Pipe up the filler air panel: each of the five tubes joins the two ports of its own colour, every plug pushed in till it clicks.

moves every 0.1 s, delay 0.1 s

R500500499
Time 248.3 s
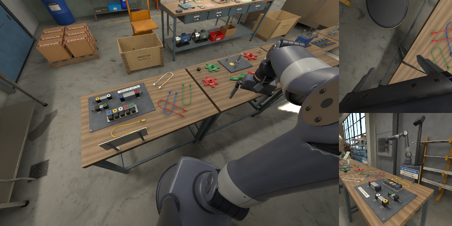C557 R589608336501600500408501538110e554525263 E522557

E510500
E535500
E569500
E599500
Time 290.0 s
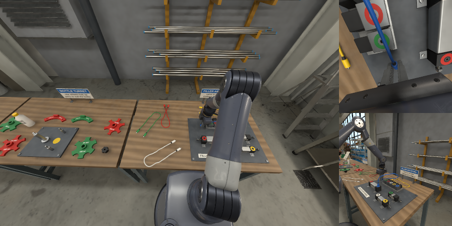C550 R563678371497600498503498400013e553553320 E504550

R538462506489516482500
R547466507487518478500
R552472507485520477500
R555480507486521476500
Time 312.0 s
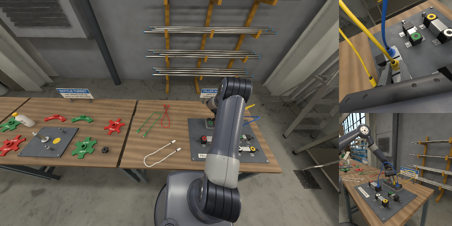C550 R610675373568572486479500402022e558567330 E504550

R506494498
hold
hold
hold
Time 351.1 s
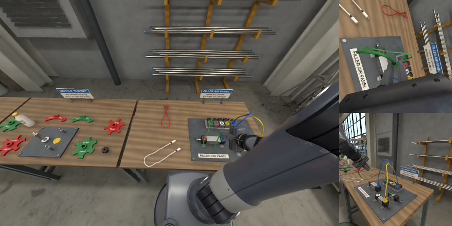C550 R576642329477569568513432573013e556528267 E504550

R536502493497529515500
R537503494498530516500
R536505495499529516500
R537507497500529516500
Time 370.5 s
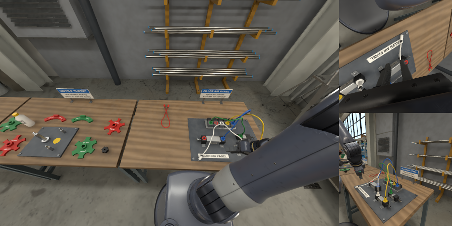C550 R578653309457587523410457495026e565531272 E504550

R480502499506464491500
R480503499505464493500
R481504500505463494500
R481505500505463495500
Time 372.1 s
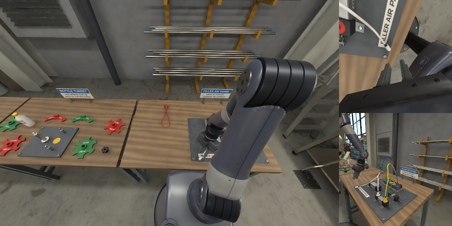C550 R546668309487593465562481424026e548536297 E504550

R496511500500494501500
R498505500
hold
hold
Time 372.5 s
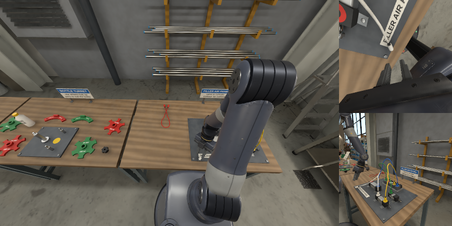C550 R545671309488593464566481428026e547538301 E504550

hold
hold
R501500499
R502500499
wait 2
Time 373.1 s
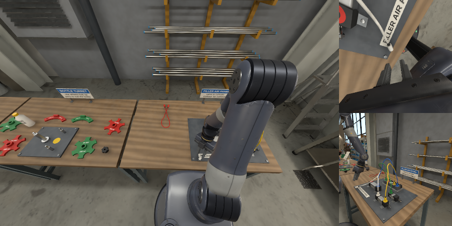C550 R545671309488593465566481427026e548538301 E504550

R500500500
hold
R501503500500501501506
R502508501499501502500
R504515501497501503500
R505520502496502503500
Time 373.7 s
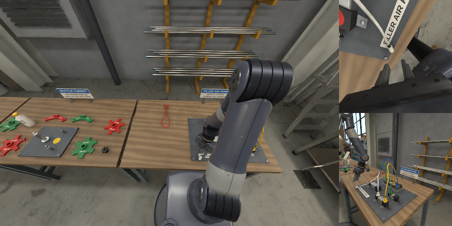C550 R546674310485592463566481427032e550541306 E504550

R505522502497502503500
R505521501
R505519501
R504515501500500500500
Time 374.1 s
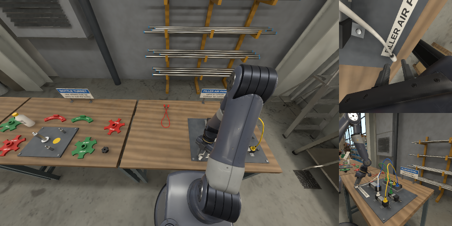C550 R548684310481590460565481426032e555549315 E504550

R503511500
R502508500
R501504500
hold
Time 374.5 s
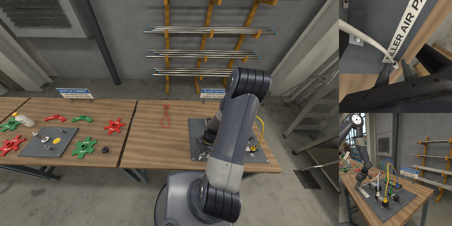C550 R549688311481590460565481426032e556552318 E504550

R500500499
hold
hold
R500500500500500500468
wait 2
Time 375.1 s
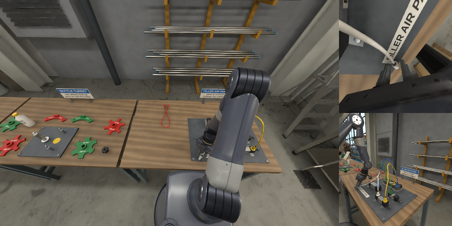C550 R549688311481590460565481426023e556552319 E504550

hold
hold
hold
R501495499
R501486499
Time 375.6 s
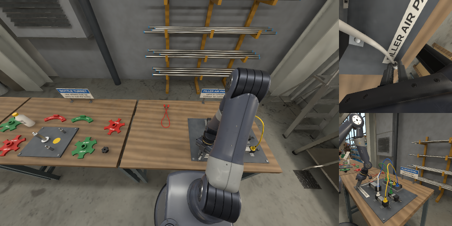C550 R549688311481590460565481426013e556552318 E504550

R501474500500502499500
R503462503500505496500
R507453505499509493500
R509448507499512490500
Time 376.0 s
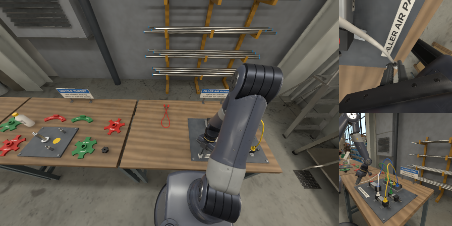C550 R550677311483591461561479424013e554544309 E504550

R512445509499514488500
R515445512498515487500
R518447515497515486500
R520448518497515485500
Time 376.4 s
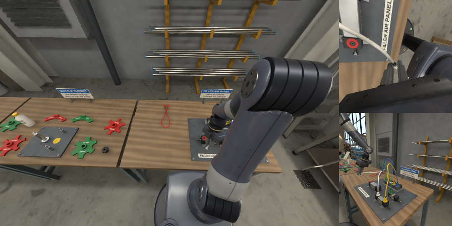C550 R556651317492592463537468413013e547531286 E504550

R523451521497515484500
R527455525496516484500
R530460530496516484500
R533465534496516484500
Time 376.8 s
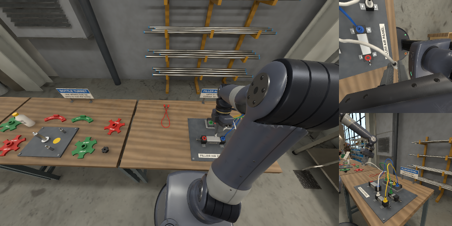C550 R567630326504591459507459409013e547530284 E504550

R534471536496516484500
R537477539496516483500
R538485542496516483500
R537492544497516483500
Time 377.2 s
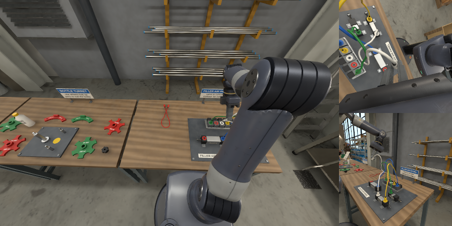C550 R581617342515586451474456414013e552537299 E504550

R536502544498516482500
R534513543498515482500
R529525541499514483500
R522535537500514484500
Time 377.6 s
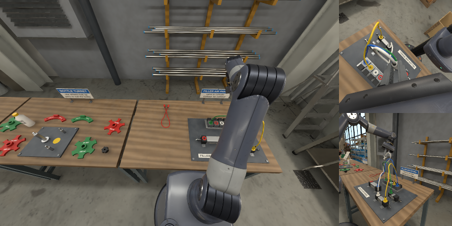C550 R596619361524579444444464425013e559554319 E504550

R516544532501514484500
R511550526502513484500
R507554522502512485500
R503554518503512486500
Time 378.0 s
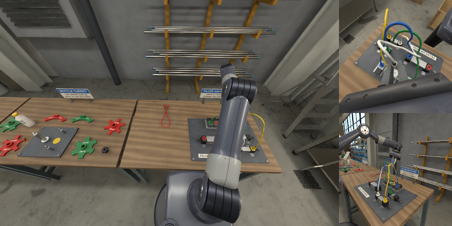C550 R602639375530574439423481439013e562576334 E504550

R501553514504511487500
R500546510504508490500
R499538506503506493500
R499527503
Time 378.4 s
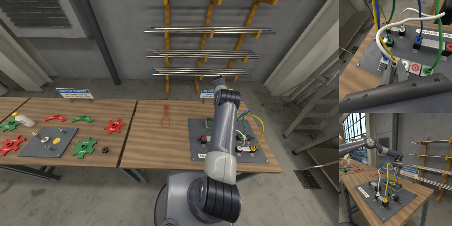C550 R603660381533571438413498451013e562593341 E504550

R500516501501501499500
hold
hold
hold
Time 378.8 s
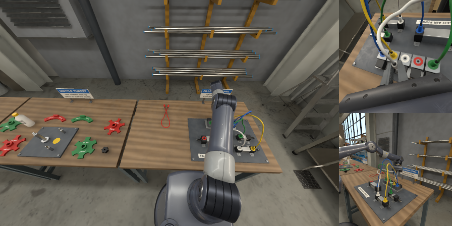C550 R603666382533571438412500453013e563596341 E504550

hold
hold
hold
R499499499
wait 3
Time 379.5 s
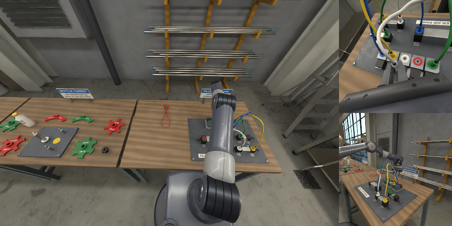C550 R602666382533571438412500453013e562596342 E504550

R499500494
R497501488499500499500
R495502483
R493504480
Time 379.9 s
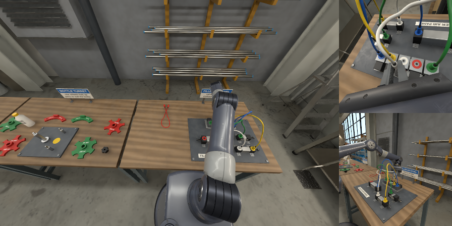C550 R601667378534570437412500453013e562591340 E504550

R494505483
R496506488
R498507493
R499506497
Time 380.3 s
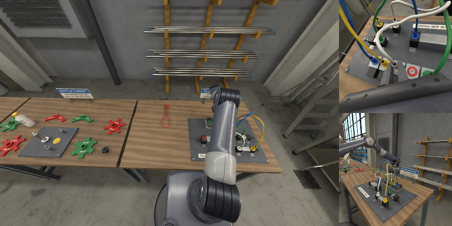C550 R599670372534570437412500453013e561586339 E504550

R500507499
R500509499
R500510499
R500513499
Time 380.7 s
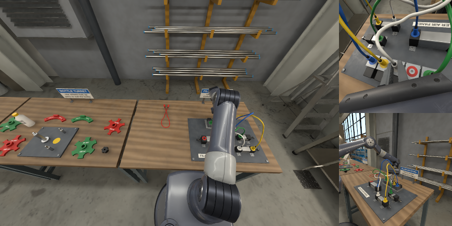C550 R599673372534570437412500453013e561587340 E504550

R500516499
R500517499
R500516499
hold
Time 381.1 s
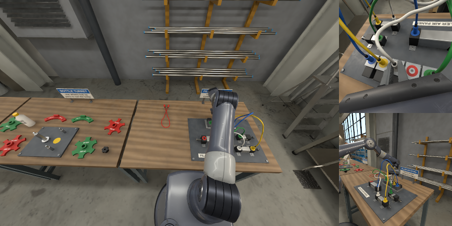C550 R599674373535569436412501453013e562591341 E504550

R501511499
R501506499
R501503499
R500500499
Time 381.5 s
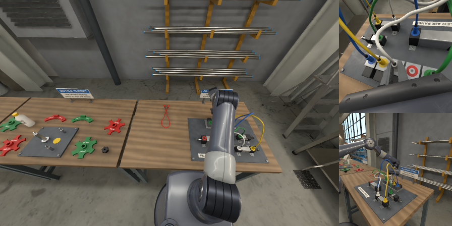C550 R599674373534569437412501453013e561589340 E504550

hold
hold
R500500499500500500513
hold
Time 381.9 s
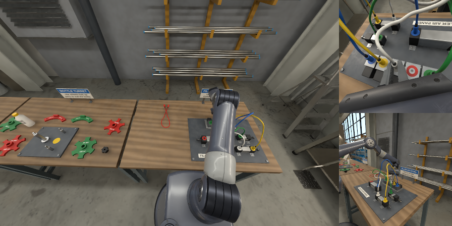C550 R599674372534570437412501453013e561589340 E504550

hold
hold
R499496501
R497492505
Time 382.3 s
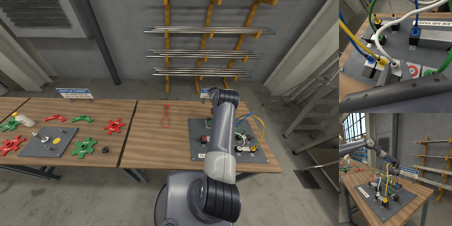C550 R599674372534570437412500453026e561589340 E504550

R493486511501500500500
R489481517502499500500
R482483523505498500500
R475491529509497500500
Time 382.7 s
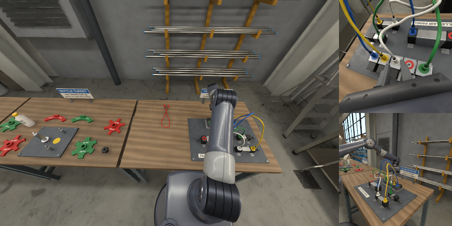C550 R594667380535572440413502452026e558588341 E504550

R470499530512496500500
R467504529513496500500
R464505524514497501500
R461504518515498502500
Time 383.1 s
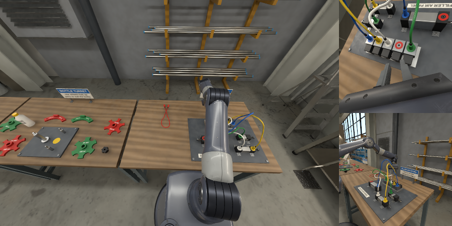C550 R580668393538582457415512448026e549586341 E504550

R458501514516498502500
R457499513516498503500
R457498514517498504500
R455499515518499505500
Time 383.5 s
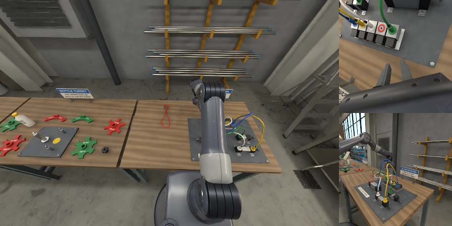C550 R561668399535591480416521449026e540575337 E504550

R452499517518500506500
R448498520519501508500
R445498522521501510500
R442498523521502512500
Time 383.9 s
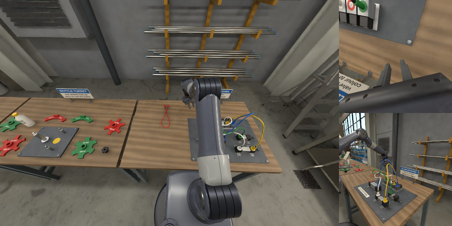C550 R538668408524597507413525457026e532567332 E504550

R440498524520503514500
R441499524518504515500
R441500523516505516500
R442501523515505516500
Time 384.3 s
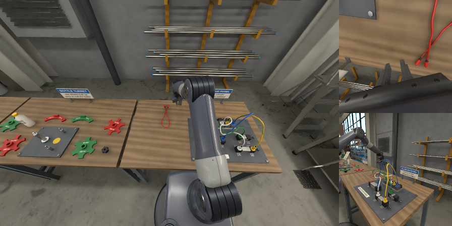C550 R512668419505595532407516468026e524567331 E504550

R445503522513505515500
R451506519511505513500
R462509515508504510500
R476510509
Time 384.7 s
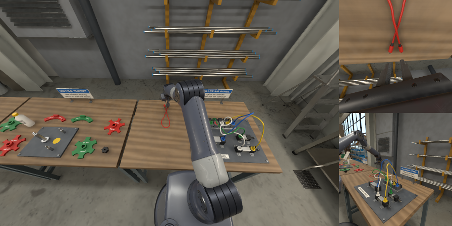C550 R490671427490588547403502476026e517572332 E504550

R489508504502500502500
R497504501
hold
hold
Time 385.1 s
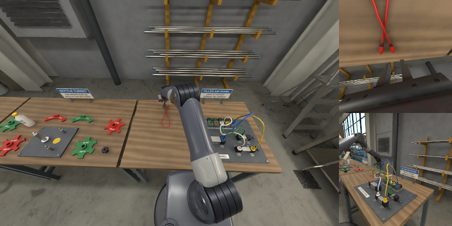C550 R487673429489587549403501477026e515575333 E504550

hold
hold
hold
R502499499
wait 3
R500508499
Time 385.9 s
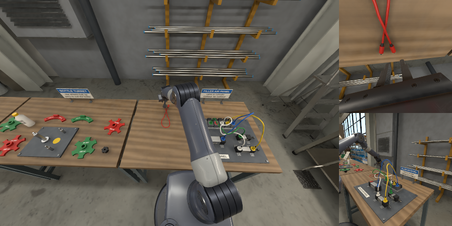C550 R487673429489587549403501477026e515575333 E504550

R499517500500500501500
R499524500500499501500
R500526500
R500524499
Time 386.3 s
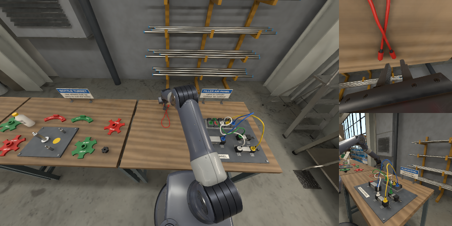C550 R487683429488587549403500476026e514581336 E504550

R500520499
R500513499
R501508499
R501503499
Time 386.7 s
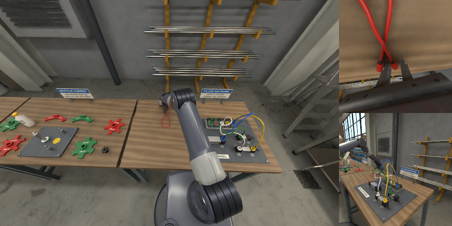C550 R486690429488587549403500476026e514586338 E504550

hold
hold
R501501499499500500474
hold
hold
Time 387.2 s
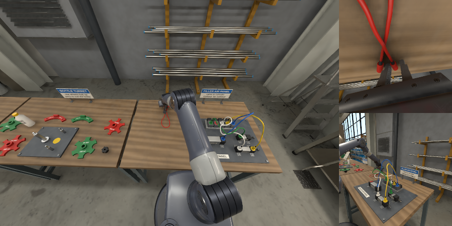C550 R487690429488587548403500476016e514586338 E504550

hold
hold
hold
R500496498
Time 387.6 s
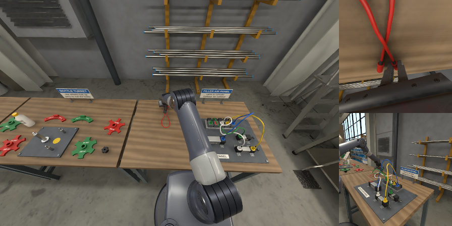C550 R486690429488587548403500476013e514586338 E504550

R500488498
R503476493498502502500
R508466483494507506500
R514462472489513510500
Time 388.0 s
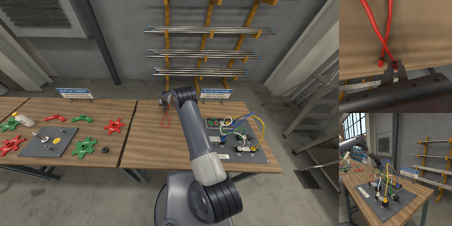C550 R488681426486588545402495480013e516578335 E504550

R520466460484518514500
R522472453482520517500
R521476451482522519500
R520479450482524520500
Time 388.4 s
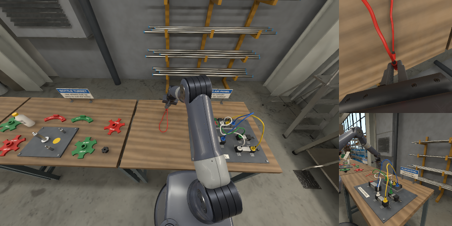C550 R496668407475593529405470514013e525561326 E504550

R520481451483524520500
R519483453484524520500
R518485454486524520500
R518487454487525520500
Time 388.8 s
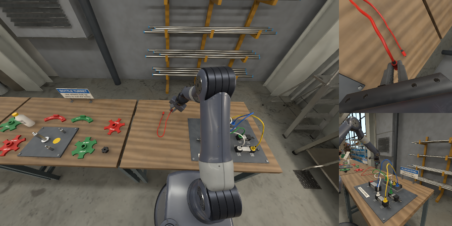C550 R504661386456588520430453554013e535549317 E504550

R518488455487526520500
R518489457487526520500
R520489457488526519500
R521491458489526519500
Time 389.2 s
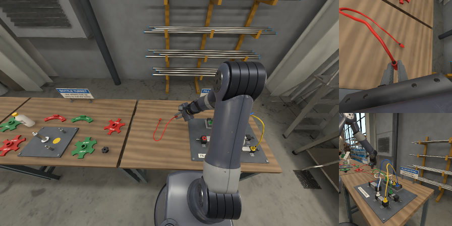C550 R512656367440576526473451583013e544541307 E504550

R522492459490527519500
R525494460490528518500
R529496460490528517500
R533498463491528517500
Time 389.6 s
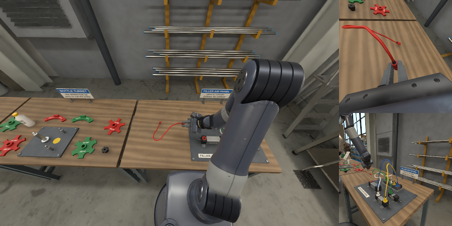C550 R523654350435563542523464590013e553537299 E504550

R538501465492528518500
R543506470492528517500
R549511475492528516500
R548517481493525514500
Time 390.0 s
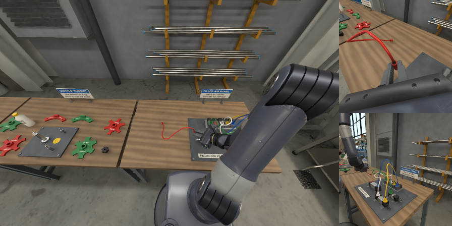C550 R542656336443553562567486573013e572541295 E504550

R543522487495522512500
R531523493496516508500
R518521497498508504500
R507514499499503502500
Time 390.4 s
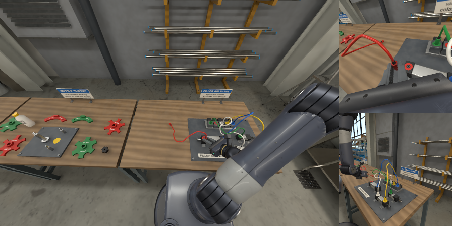C550 R556665333452550572583500555013e591552295 E504550

R503506499
hold
hold
R499500500
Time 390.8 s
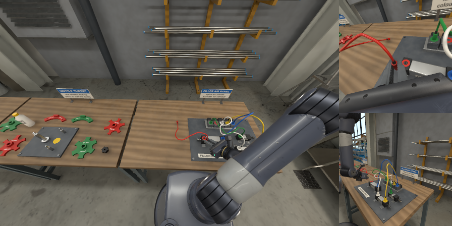C550 R557667332453550573584501554013e593554295 E504550

hold
hold
hold
hold
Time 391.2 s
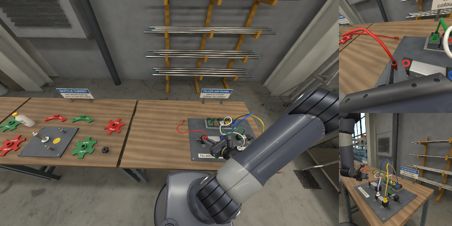C550 R557667332452550573584501555013e593554295 E504550

hold
hold
hold
hold
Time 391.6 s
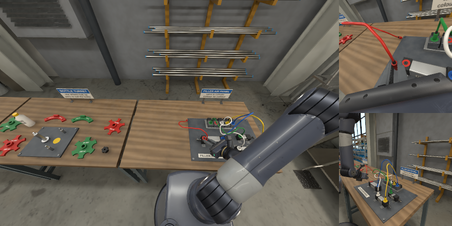C550 R557667332452550573584501555013e593554295 E504550

hold
hold
R500500501
R501501505
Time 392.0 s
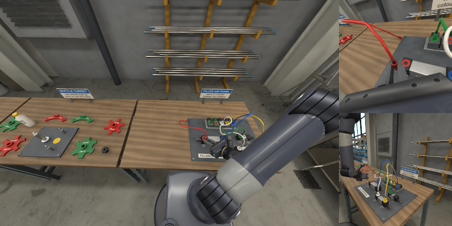C550 R557667333452550573584501555013e592554295 E504550

R502502510
R503504515501500500500
R504506519
R503507516
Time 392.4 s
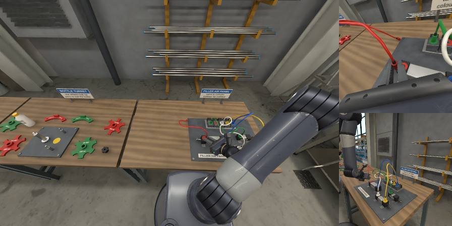C550 R558669339452549573584500555013e591556300 E504550

R502508511
R502508506
R501506502
R500506500
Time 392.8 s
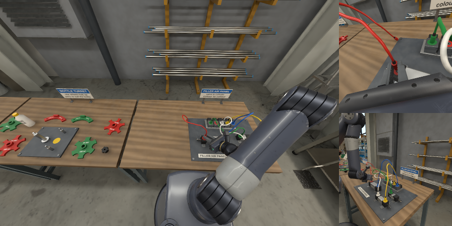C550 R559672342452549573584500555013e592560304 E504550

R500508499
R500509499
R500511499
R499514499499500499500
